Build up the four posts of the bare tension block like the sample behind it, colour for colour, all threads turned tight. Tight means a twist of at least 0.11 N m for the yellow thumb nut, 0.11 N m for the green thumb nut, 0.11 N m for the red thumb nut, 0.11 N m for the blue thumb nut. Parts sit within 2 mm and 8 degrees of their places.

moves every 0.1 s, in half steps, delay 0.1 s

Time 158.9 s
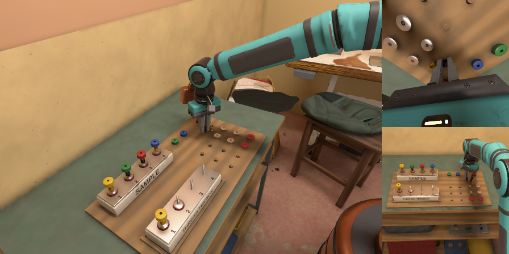C537 R510632422500600499411500455012

R473434386500478500500
R470444367500474500500
R468450358500474500500
R467454355500472500500
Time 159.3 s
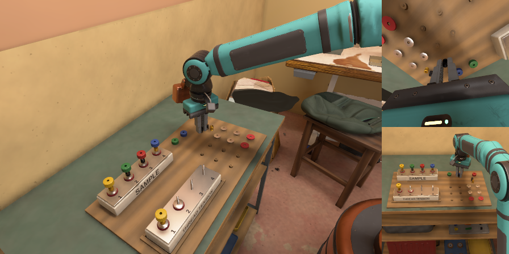C537 R506622405500600500416500445012

R468454353498472499500
R467456355498472499500
R468458353498472499500
R468462353499472502500
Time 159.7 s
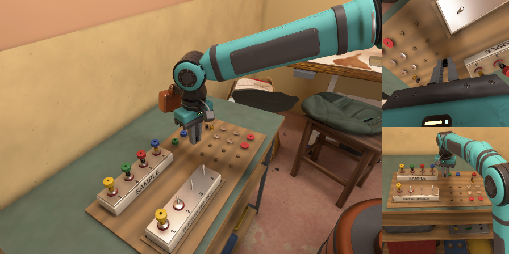C537 R501615383500600500425501433012

R466470352499472502500
R466478352499474502500
R466488352498474499500
R467494355498474499500
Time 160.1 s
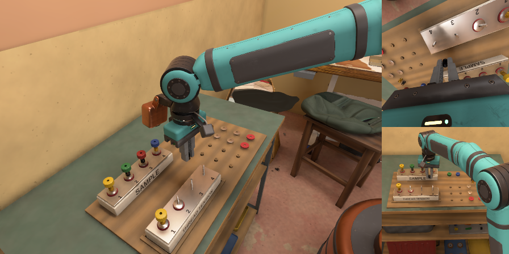C537 R495611360500600501436500423012

R471502370498480499500
R477506388
R484514421
R489520450
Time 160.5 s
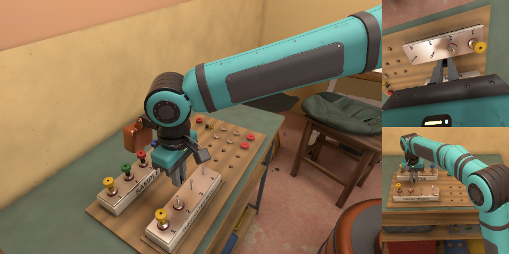C537 R491612339500600501444501417012

R495518476
hold
hold
hold
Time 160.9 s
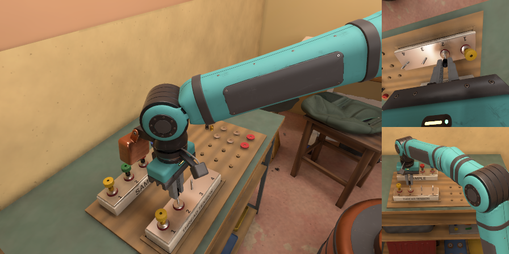C537 R489614335500600500445500417012

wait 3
R503496503
hold
hold
R504498502
R504500502
R504502502
